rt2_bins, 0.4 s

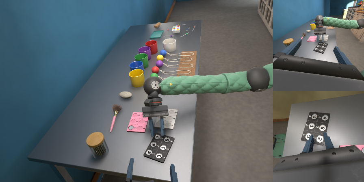R 946 112 31, -20 65 -73, 96 29 -1, 33. L 868 356 179, 34 -93 -16, -91 -28 -30, 110. Camera 694 653 705, 40 -71 -58, -91 -37 -18

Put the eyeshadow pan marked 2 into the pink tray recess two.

0 128 129 122 128 128 128 178 128 128 128 128 128 128 0
